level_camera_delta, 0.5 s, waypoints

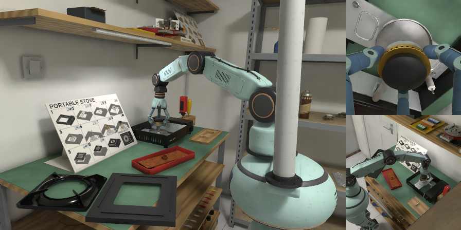R -71 345 1332, -2 100 1, -88 -2 47, 61, tips 0 -38 146, 34 19 146, -34 19 146. Base. Camera 443, 1 22 98, 100 -4 0

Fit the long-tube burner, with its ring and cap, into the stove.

R500520500500500500485t500522493i473484489m527484489
